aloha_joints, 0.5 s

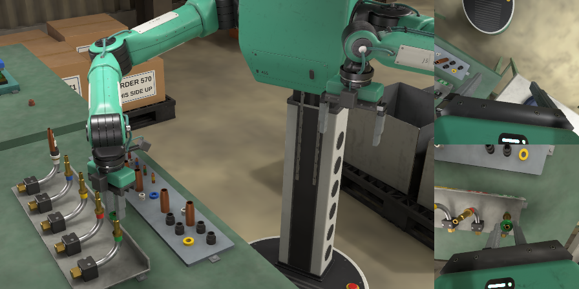R joints 78 23 -85 65 -101 85 -130, 731 -151 149, 1 0 -100, 13 99 0, 27. L joints 90 65 -76 131 99 -100 66, 426 283 331, 0 0 -100, 0 100 0, 110. Torso joints 739. Base. Camera 1501 606 884, -75 -47 -47, -52 85 -1
[1.567, 1.140, -1.333, 2.278, 1.721, -1.749, 1.152, 1.00, 1.364, 0.396, -1.488, 1.139, -1.756, 1.484, -2.265, 0.24, 0.739, 0.000, 0.000, 0.000]

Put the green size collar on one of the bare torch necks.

[1.567, 1.140, -1.333, 2.278, 1.721, -1.749, 1.152, 1.00, 1.348, 0.394, -1.494, 1.130, -1.763, 1.465, -2.269, 0.00, 0.739, 0.000, 0.000, 0.000]
